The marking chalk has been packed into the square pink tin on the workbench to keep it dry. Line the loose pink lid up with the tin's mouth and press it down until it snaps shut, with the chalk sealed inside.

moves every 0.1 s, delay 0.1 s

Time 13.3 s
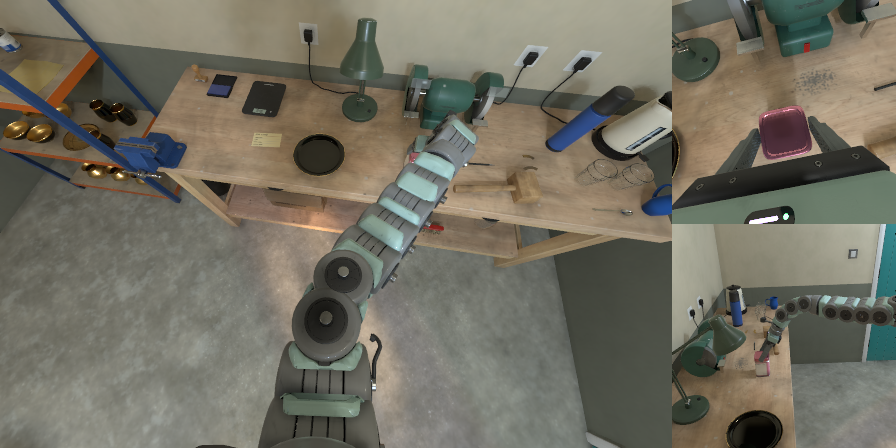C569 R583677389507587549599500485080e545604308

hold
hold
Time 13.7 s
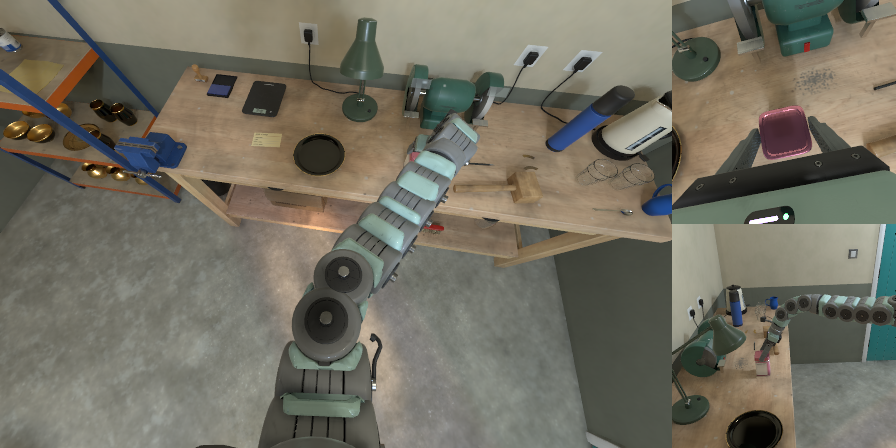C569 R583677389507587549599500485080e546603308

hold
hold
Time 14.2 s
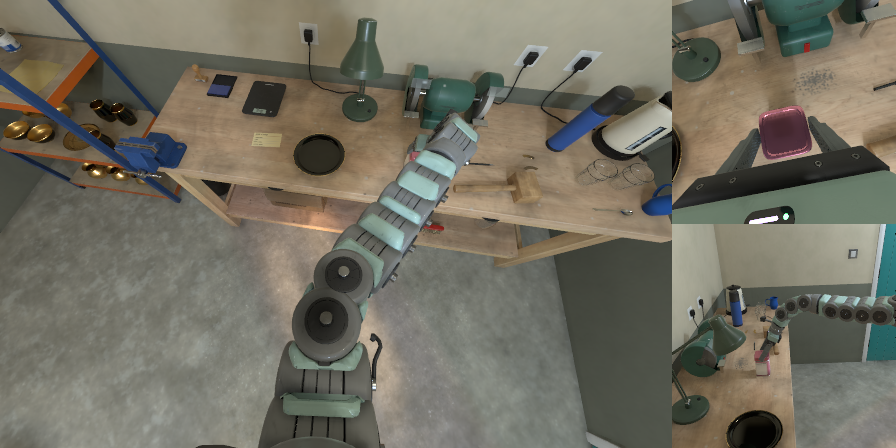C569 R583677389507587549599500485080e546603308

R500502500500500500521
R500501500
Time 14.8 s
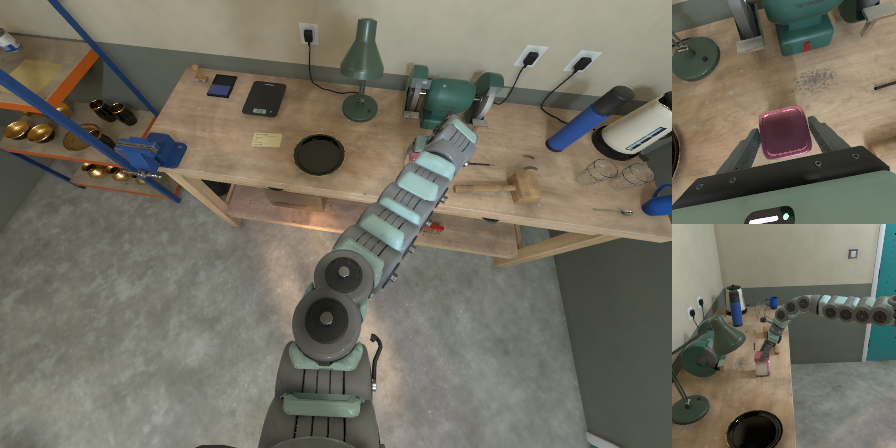C569 R583678389507587549599500485080e546604308

hold
hold
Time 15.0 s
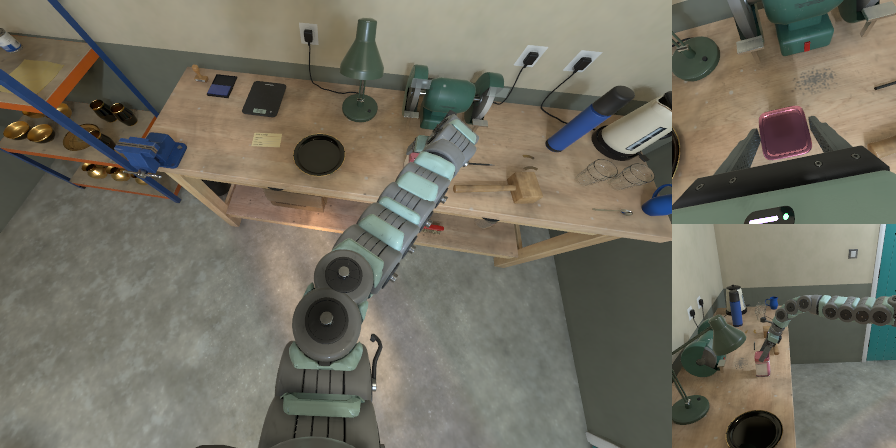C569 R583678389507587549599500485087e546604308

hold
hold
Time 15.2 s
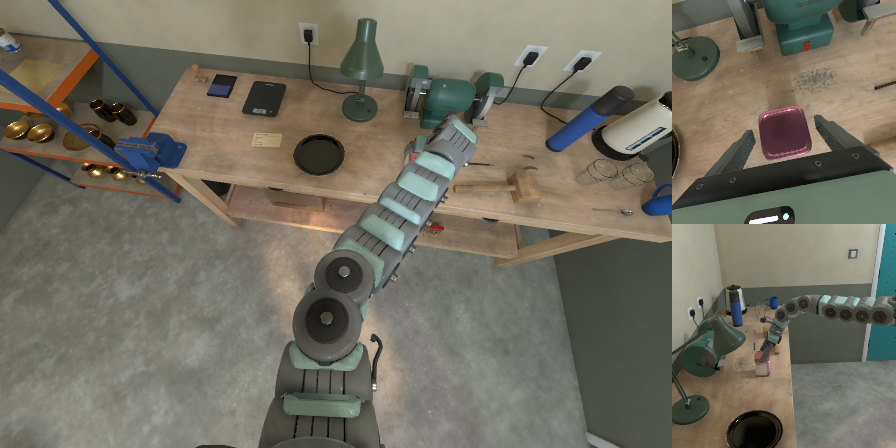C569 R583678389507587549599500485101e546604308

R500499499
R500492496
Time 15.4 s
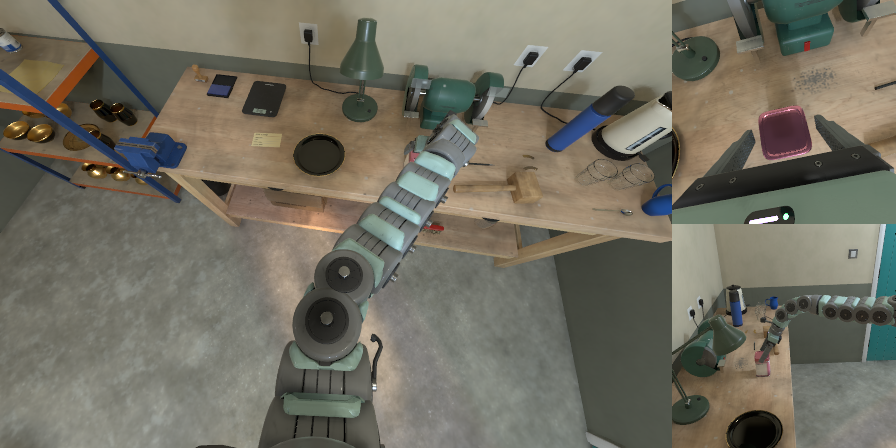C569 R583678389507587549599500485101e546604308

R499483491
R498473484
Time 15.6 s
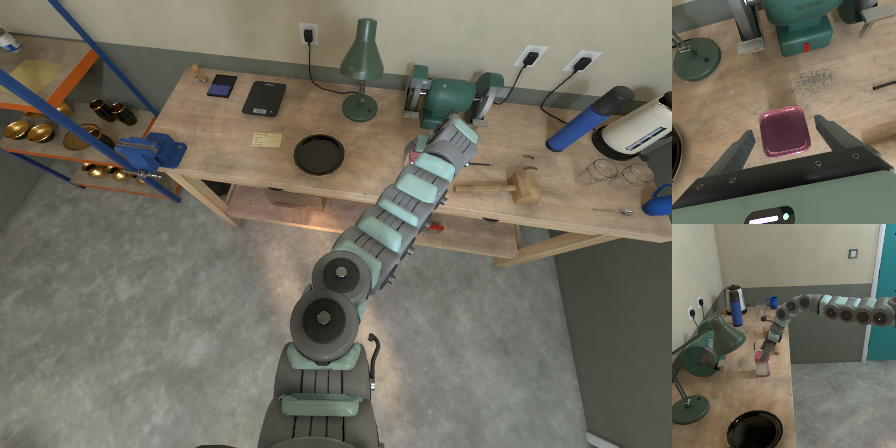C569 R583675388507587549599500485101e545604307

R496465479500500500500e495496480
R496462478e497491478
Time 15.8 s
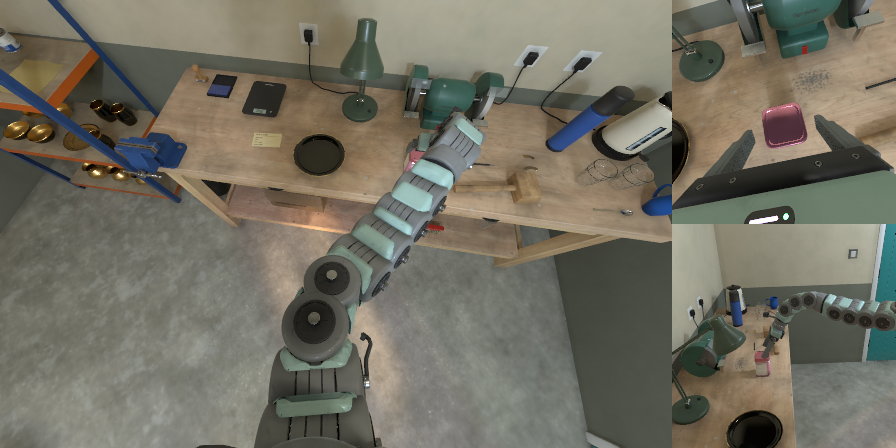C569 R582669384507587549599500485101e544605304

R496464479e505494479
R498469483e512498481
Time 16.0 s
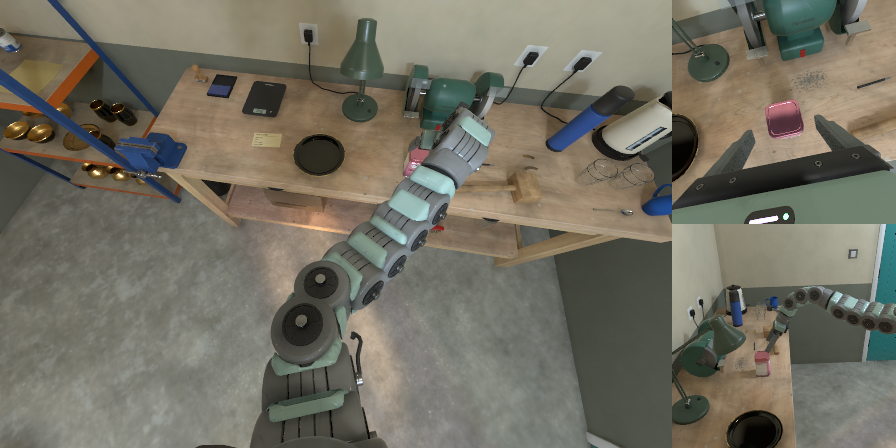C569 R581661379508587550599500485101e543604299

R498479487e514501485
R498489493e509500492
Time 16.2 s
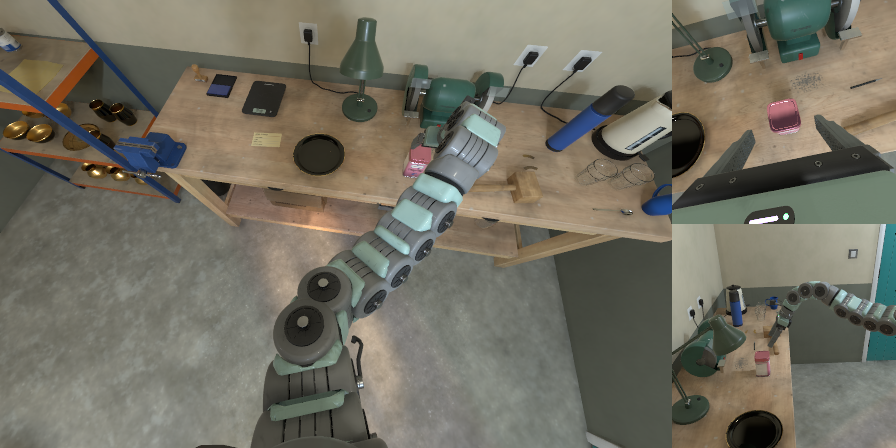C569 R581655376508587549599500484101e546603295

hold
hold
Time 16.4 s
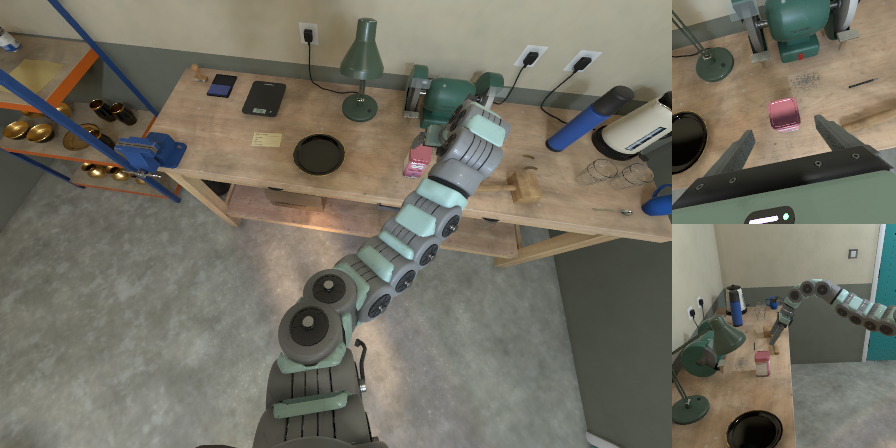C569 R580653375508587549599500485101e548603293

hold
hold
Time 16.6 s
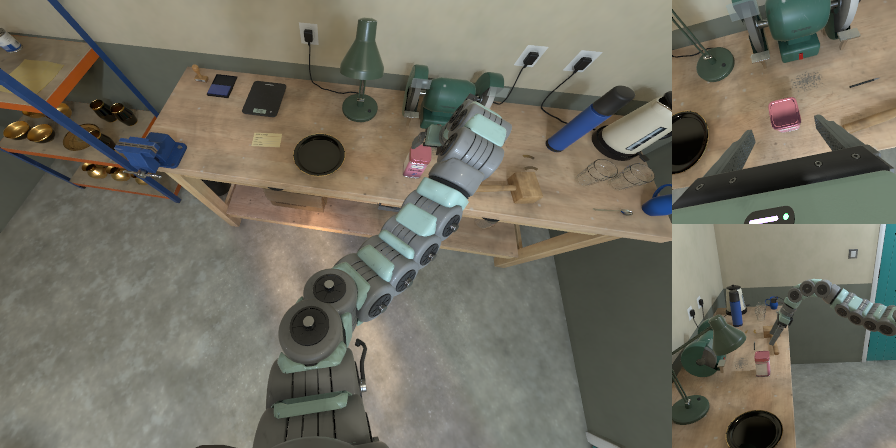C569 R580653375507587549599500485101e548603293

hold
hold
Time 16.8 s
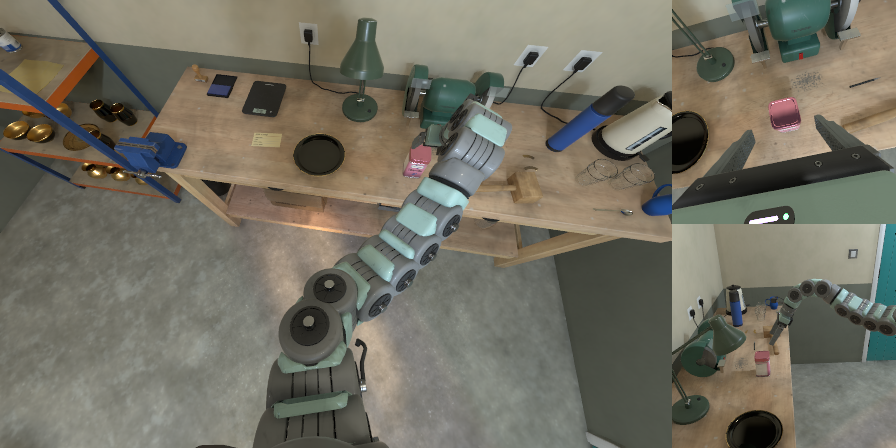C569 R580653375507587549599500485101e548603293

hold
hold
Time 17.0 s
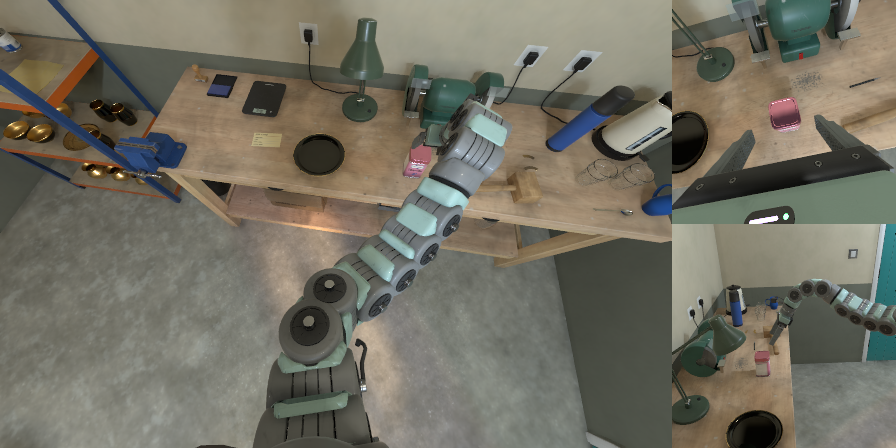C569 R580653375507587549599500485101e548603293

hold
hold
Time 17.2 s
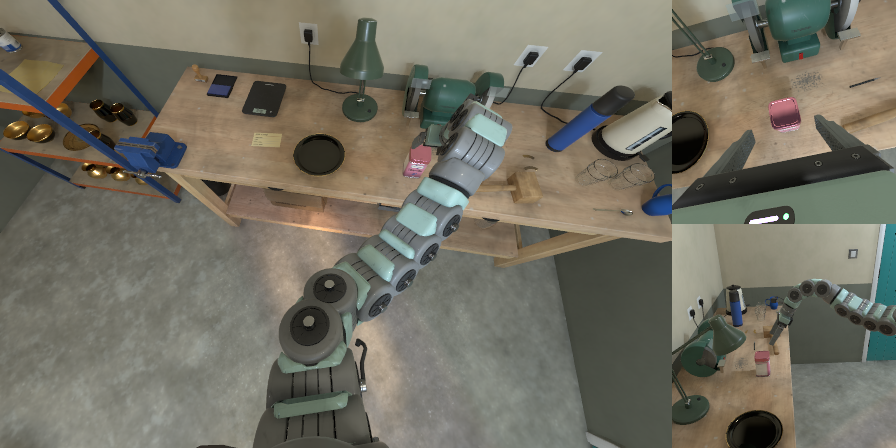C569 R580653375507587549599501485101e548603293

hold
hold
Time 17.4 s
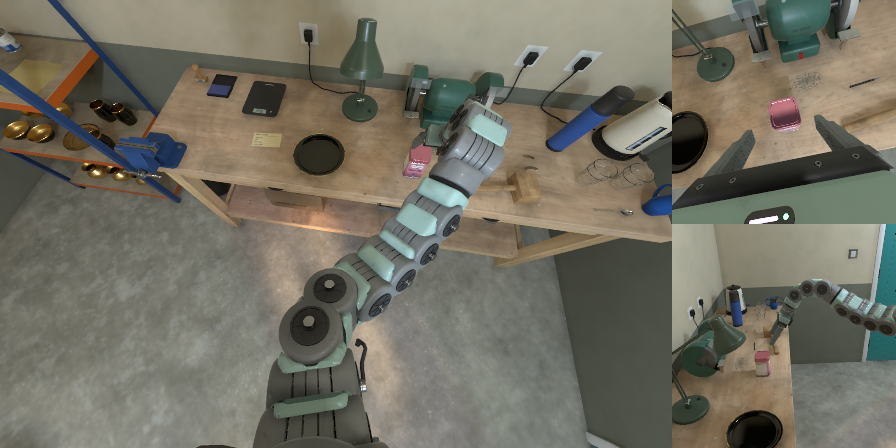C569 R580653375507587549599501485101e548603293

done
